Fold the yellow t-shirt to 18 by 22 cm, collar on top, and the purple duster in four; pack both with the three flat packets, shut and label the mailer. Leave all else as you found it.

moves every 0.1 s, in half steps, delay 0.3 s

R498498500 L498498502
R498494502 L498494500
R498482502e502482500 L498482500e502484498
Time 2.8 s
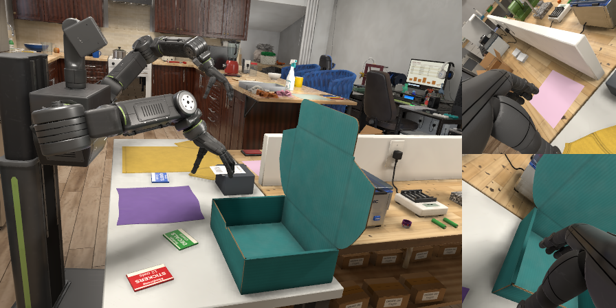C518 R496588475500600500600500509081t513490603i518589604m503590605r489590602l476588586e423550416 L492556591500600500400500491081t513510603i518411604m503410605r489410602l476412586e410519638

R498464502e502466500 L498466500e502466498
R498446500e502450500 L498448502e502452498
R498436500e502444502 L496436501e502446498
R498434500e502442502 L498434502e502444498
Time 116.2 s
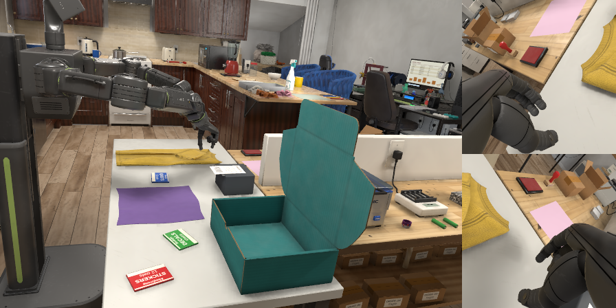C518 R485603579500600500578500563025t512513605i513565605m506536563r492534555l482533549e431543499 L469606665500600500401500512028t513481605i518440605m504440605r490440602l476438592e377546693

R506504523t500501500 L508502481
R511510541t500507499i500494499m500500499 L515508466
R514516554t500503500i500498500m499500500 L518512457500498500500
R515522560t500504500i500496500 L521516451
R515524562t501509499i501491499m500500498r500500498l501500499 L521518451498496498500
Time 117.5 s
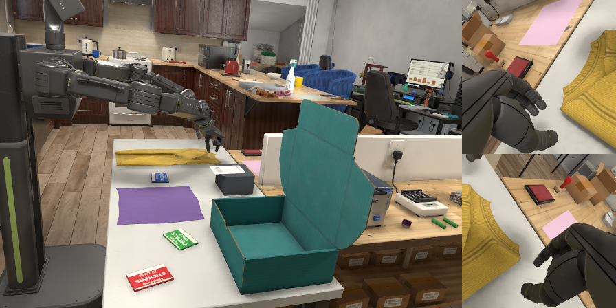C518 R491613599499600500577501563015t512520604i513559606m505536562r492534555l482533550e437550520 L477614649501600500400501509028t513481605i518440605m504440605r490440602l476438592e387551683

R500550533 L510544469
R498548520e495526538 L506542481500498498500
R498540510 L500538490
R497530504 L499530496
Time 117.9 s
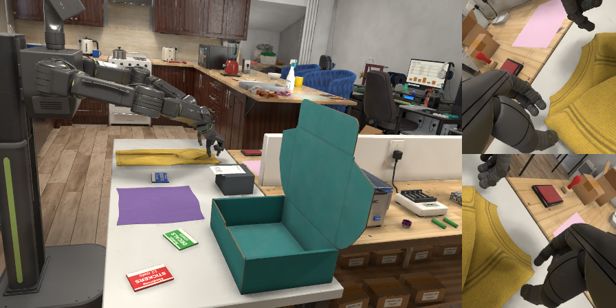C518 R492620607500600500578500562016t512519604i513559605m505536562r492534555l482533550e437554529 L480621642502600500400502507028t513481605i518440605m504440605r490440602l476438592e391554677

hold
R498508498
L496506499
L498506500
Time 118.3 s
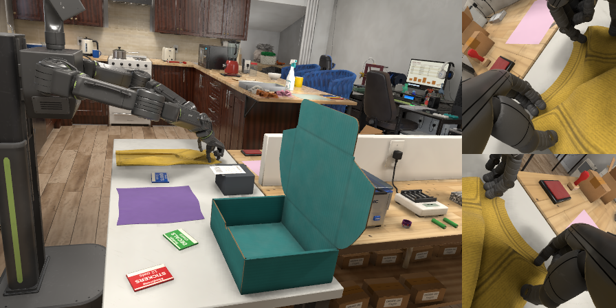C518 R492627609500600500579500562016t513519604i513559605m505536562r492534555l482533550e436558534 L481627640502600500400502507028t513481605i518440605m504440605r490440602l476438592e393558674

hold
hold
L500506500501500506500
R498506500500500502500t500502501i500498500 L500508500500500512500t501498500i500502500m500502500r500502500l500502500
R496506497t501508499i501491498m500500499r500500499l500500499 Lt501495499m500501500r500505500l500505500
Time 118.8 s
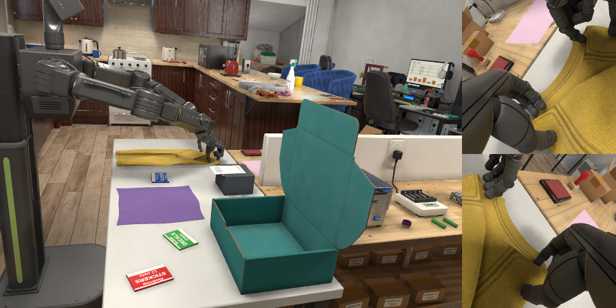C518 R492627609500600500579500562016t513519604i513559605m505536562r492534555l482533550e436558534 L481627640502600500400502507028t512481604i518440605m504440605r490440602l476438592e393559674

Rt501517496i502482495m500500497r500500497l500500498 L496506499t501486497i500506499m500504499
R494506497t502525491i503477491 L494506499t502477493i500510497m500506498r500504500l501504500
R494504499t502520493i502483493m500500497l501500498 L492504499t502479493i500510497m500506498l501503500
R492502499t502514495m500500497r500500498l501501498 L492502499i500508498m500505499r500503500l500503500
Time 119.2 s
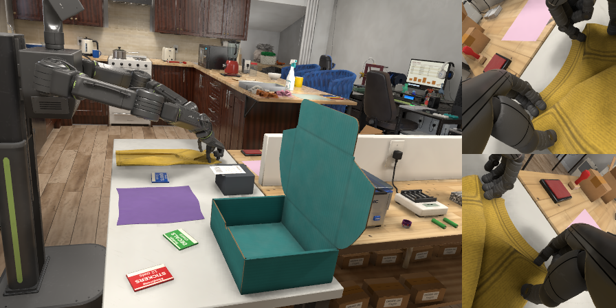C518 R492627609499600500579500562014t512520605i513557605m505536562r492534555l482533550e436558535 L481627640498600500400498507026t512480604i518441605m504441605r490442602l476440592e394558672

R491500496i502489496r500500498 L492500499t501492497i500506499m500504500r500503500l500503500
Rt502514494i502488495m500500497r500500498l500500498 L492500499t501492497i499507499r500503500l500503500
R493500497t502515494i503486494r500500498l500500498 L490500498t501491496i499508498m500504499r500503500l500503500
R493502497t502516494i503485494m500500497r500500498 L490500498t501490496i499509498m500505499r500503500l500503500
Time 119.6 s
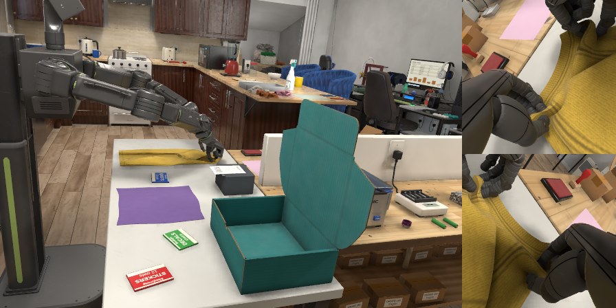C518 R491628609499600500579501562000t513533602i514545602m505536558r492534552l482534547e436558534 L480628640497600500400497507002t514463600i518448603m504447604r490446602l477445592e394558673

R491502496r500500498l500500498 L490500498t501489496r500503500
R491502496t502517493i503484493r500501498 L492500499i500509497r500503500l500502500
R491502496t502518492i503483492m500501499l500501498 L492502499t501488495i500510497m500505499r500503500l500502500
R493502497m500501499 L492502499t501487494i500511496l500502500
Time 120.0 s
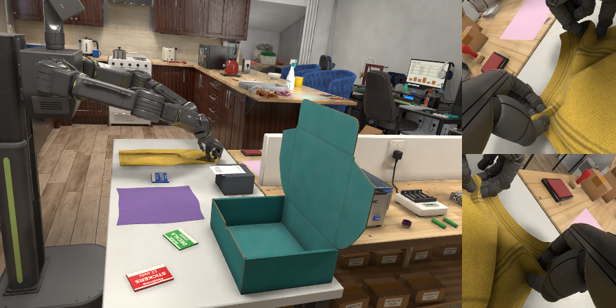C518 R491627609499600500579500562000t513533602i514545603m505537555r492534550l482534545e436558533 L479628640497600500400497507001t514463601i517449604m503449604r490449602l477448592e393558673

R493502497r500501499 L490502498r500502500l500502500
Lm501505498r500502500
Ri502483492 Lt501486494i500512496
Rr499501499 Ll500501500
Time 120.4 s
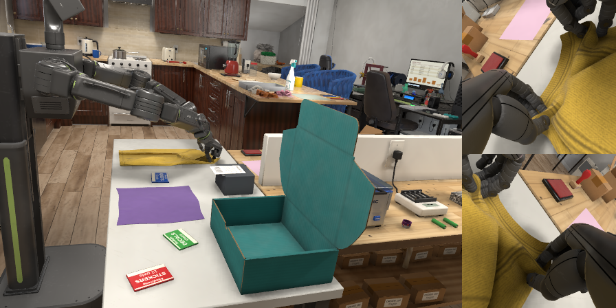C518 R490627609499600500579500562000t513533603i515545603m505537553r492535548l482535543e437558532 L479628639497600500400497507001t514463601i517449605m503450605r490452602l477451592e393558674

hold
R496502497 Lm500506498
Rt502519492i503482491 Lr500501500
Lt501486493l500501500
Li499513496
R496496497498500498500 L494496499502500500500r500501499
R493486497501500496500 L491486496503500496500e497486507
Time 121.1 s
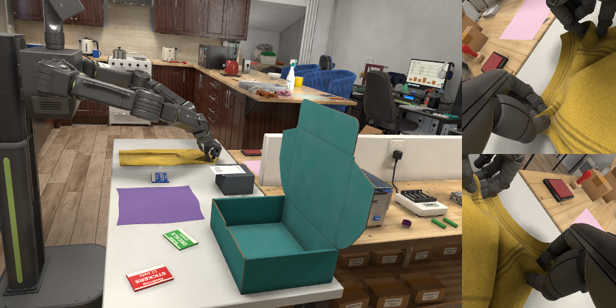C518 R489627608499600500579500562000t513533603i514545604m505537553r491536547l482535543e437558532 L478627639497600500400497507000t514462602i518449605m504450605r489454603l477453592e393558674

R485470493502500490500 L485470495504500491500t501485493i500513495m500506497r500502500e488482520
R475452491505500487500 L477452494503500482500l500501500e482472533
R467440490506500481500 L469440492504500476500e472474542
R463438489508500479500 L463438489505500474500m500506498
R461440489509500475500 L460438486507500473500i499514495
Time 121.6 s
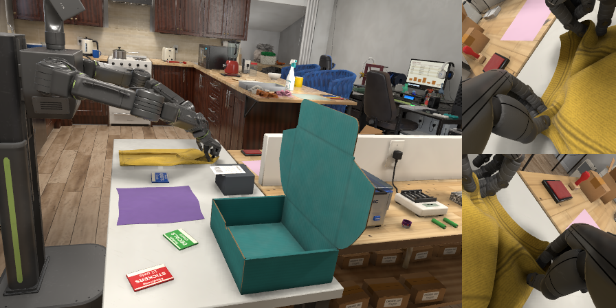C518 R488625608502600500579498562000t513533603i514545604m505537553r491536547l482535543e437556528 L477625639500600501400500507000t514463602i517449605m504451605r489455602l477453592e391555677

R459444488509500475500 L458442486507500473500t501484493
R456446486509500473500e494490454 L456444486507500473500
R454446485509500473500 L454448485507500473500m501506497
R450448484509500471500 L450450484509500471500r500501499l500501500
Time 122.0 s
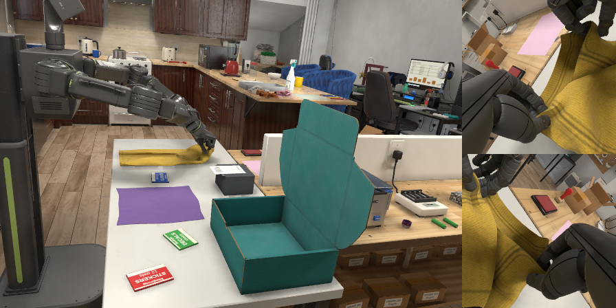C518 R484616607513599504578487561000t513533603i514545604m505538553r491536547l482535543e437554521 L472616638513599504401512507000t514463602i518449605m503452605r489456603l477454592e387553683

R450452484509500471500 L450452484509500471500t501484492i500515494
R448456484509500471500 L448454484509500471500m500507497
R446458484509500471500 L448456482508500471500
R448460484509500473500 L448460484507500473500t501484492e479506514
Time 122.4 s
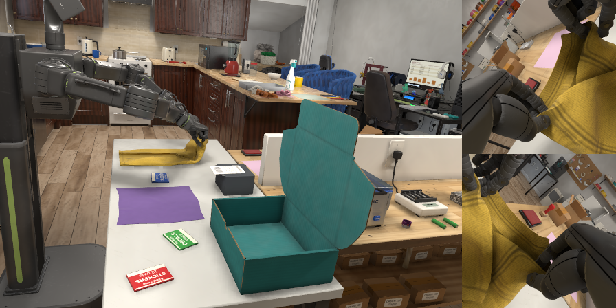C518 R476606604530595509574470560000t513533603i514545604m505538553r491536547l482535543e435553512 L465606635530595510405529508000t514462602i517448606m504452605r489456602l477455592e380553689

R450464484509500475500 L450464484507500475500
R457472488506500479500 L457472488506500479500
R465478489505500483500e496504491 L466480487505500483500
R477486494 L477488492504500489500
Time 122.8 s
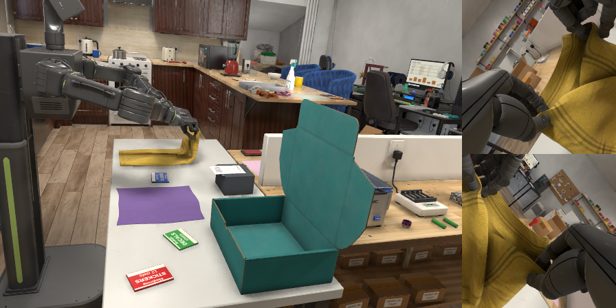C518 R468599602545588514568456558000t513533603i514545604m505538553r491536547l482535543e433555507 L457599633545588514411544510000t514462602i519449606m503452605r489457602l477455592e376555692

R487492495501500494500 L487492495
L492496499
L496498499
hold
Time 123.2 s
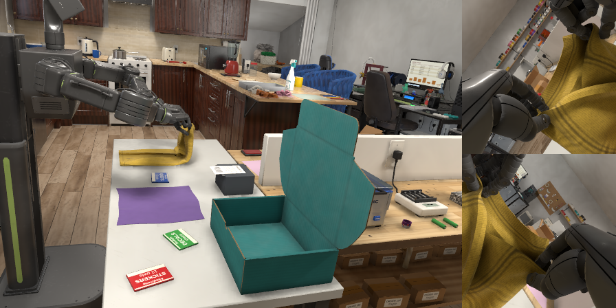C518 R464596600552584516564449557000t513533603i514545604m505538553r491536547l482535543e433555506 L452596632553584516415551511000t514462602i519449606m503452605r489457602l477455592e374556693

hold
hold
hold
hold
L500500500
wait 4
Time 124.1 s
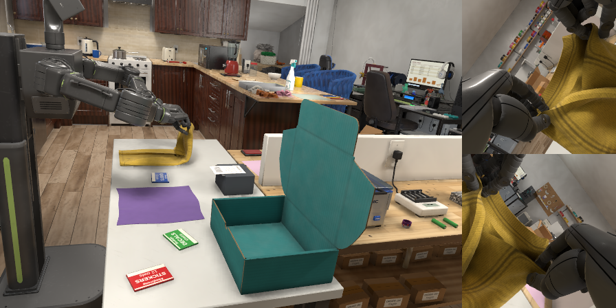C518 R463596600553583516564448557000t513533603i514545604m505538553r491536547l482535543e433555505 L452596631553583517415552511000t514462602i519449606m503452605r489457602l477455592e374556693

B499500500
B491500500
B478500500
B463500500
B451500500
L491494496 B445500501
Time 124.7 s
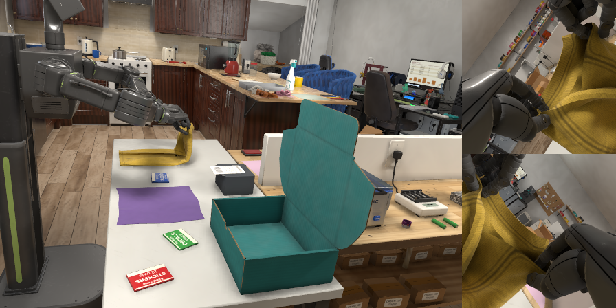C518 R463596600553583516564448557000t513533603i514545604m505538553r491536547l482535543e431555505 L451596631553583516415552511000t514462602i519449606m503452605r489457602l477455592e373556693

B445499501
B450499500
B461500500
B475500500
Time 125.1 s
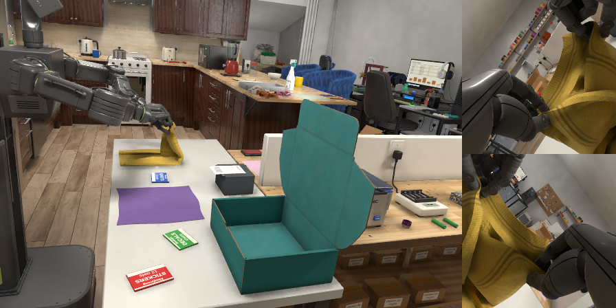C518 R442595594553583516563448557000t513533603i514545604m505538553r491536547l482535543e413555499 L431595625554583517416552511000t514462602i519449606m503452605r489457602l477455592e354556687

B489500500
hold
hold
hold
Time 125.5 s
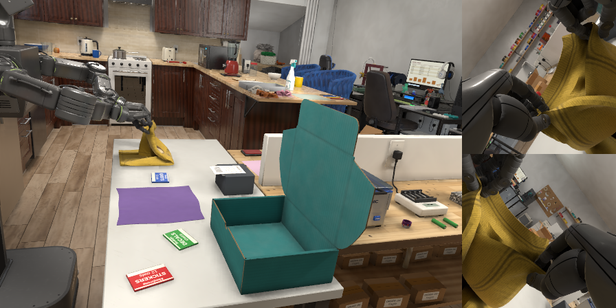C518 R425595589554583516563448557000t513533603i514545604m505538553r491536547l482535543e395555494 L413595620554583517416552511000t514462602i519449606m503452605r489457602l477455592e336556681

hold
hold
R496498499
hold
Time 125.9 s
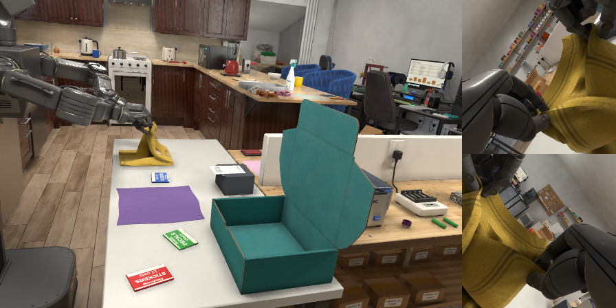C518 R426596589553583516564448557000t513533603i514545604m505538553r491536547l482535543e395555494 L415596620553583517415552511000t514462602i519449606m503452605r489457602l477455592e337556682

hold
hold
hold
hold
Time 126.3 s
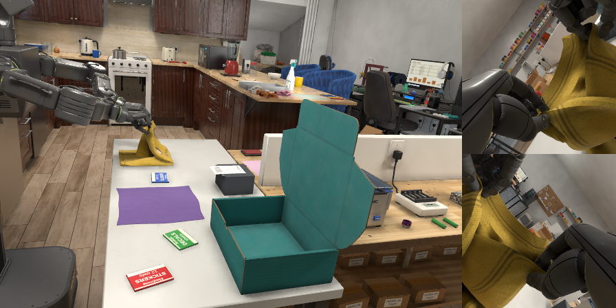C518 R425596589553583516564448557000t513533603i514545604m505538553r491536547l482535543e395555494 L414596620553583517415552511000t514462602i519449606m503452605r489457602l477455592e337556682

hold
hold
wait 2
R491504496501500496500 L491504496501500496500
R481512492504500491500 L481512492504500491500
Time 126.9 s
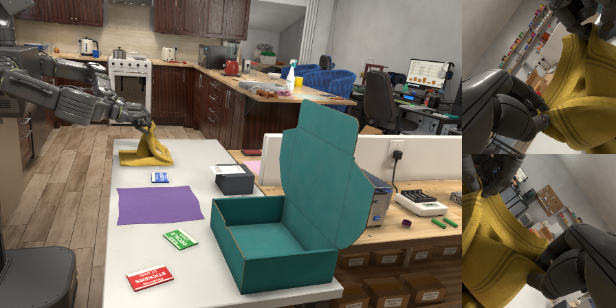C518 R425596589553583516564448557000t513533603i514545604m505538553r491536547l482535543e395555494 L414596620553583517415552511000t514462602i519449606m503452605r489457602l477455592e336556682

R470522488505500485500 L470522488505500485500
R460530484506500479500 L460528484506500479500
R456536484507500475500 L457534482507500475500
R458538484509500473500 L458538484507500473500e477570492
R462540485509500473500e473568491 L462540485507500473500e470578488
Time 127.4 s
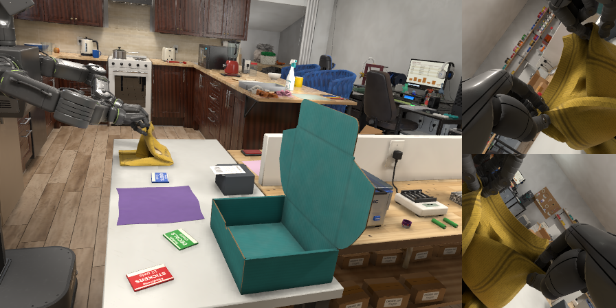C518 R423597588557581517561445556000t513533603i514545604m505538553r491536547l482535543e395558493 L412598619557581518417555512000t514461602i519449606m503452605r489457602l477455592e336558681

R466542487509500475500e465576489 L466542487509500473500e464582487
R470542488509500475500e459578488 L470542488509500473500e460578484
R472544489509500473500e457576490 L472544489509500473500e461574482
R476546489509500473500e457572492 L476546489507500473500e459570480
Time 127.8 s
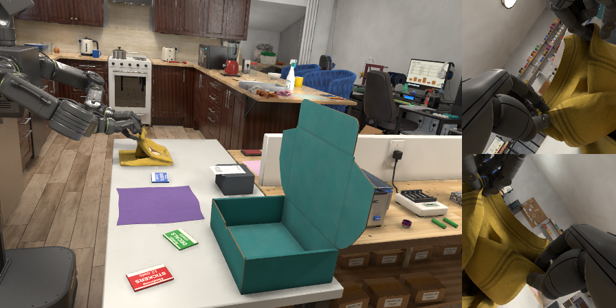C518 R417603586567571521553434554000t513533603i514545604m505538553r491536547l482535543e392567492 L406603617567571521426566514000t514461602i519449606m503452605r489457602l477455592e333569680

R477546492507500473500e456568494 L477546492507500475500e461566478
R483538495506500479500e462554497 L483538493506500479500e467552482
R487528495505500485500e470540496 L487528495505502485500e474538485
Le483522491
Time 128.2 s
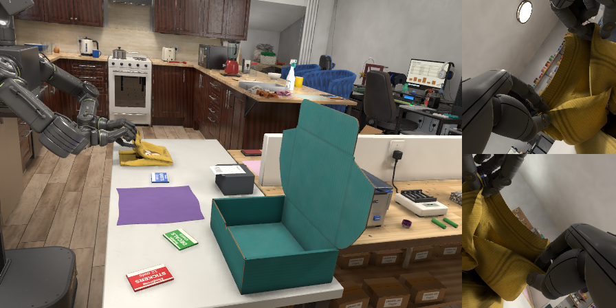C518 R413611584578558524541424550000t513533603i514545604m505538553r491536547l482535543e383582490 L402611615578557524438577518000t514461602i519449606m503452605r489457602l477455592e325584676

hold
R498502500 L498502500
hold
hold
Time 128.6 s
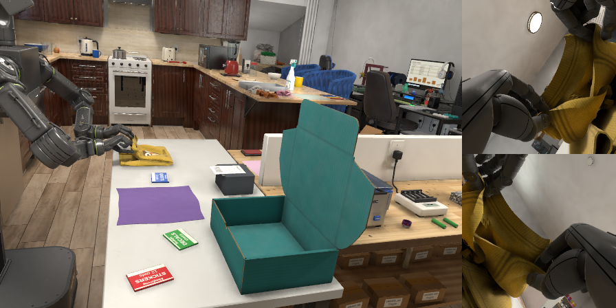C518 R411615583582551525535419548000t513533603i514545604m505538553r491536547l482535543e380587490 L400615614583550525445581520000t514461602i519449606m503452605r489457602l477455592e322588675

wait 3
R493502497500500498500 L493502497500500498500
R485508495501500496500e485514495 L485508495501498496500e487514493
R481512494501500494500e477522494 L481512494501498494500e479522490
R479512494501500492500e475524493 L479512494501500492500e476524489
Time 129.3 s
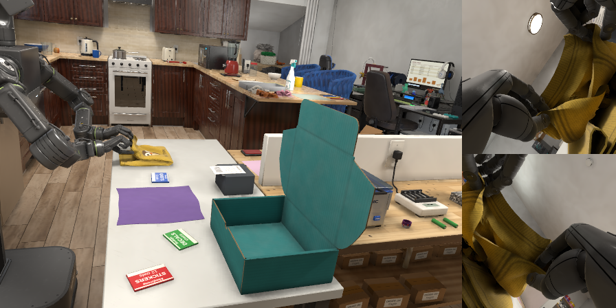C518 R411615583583550525534419548000t513533603i514545604m505538553r491536547l482535543e379587490 L400615614583550525445581521000t514461602i519449606m503452605r489457602l477455592e321589675

R477514494501500492500e475524493 L477514494e475522491
R479514494503500494500e477522494 L479514494503500494500e477520492
R485510495 L485510495e485514493
hold
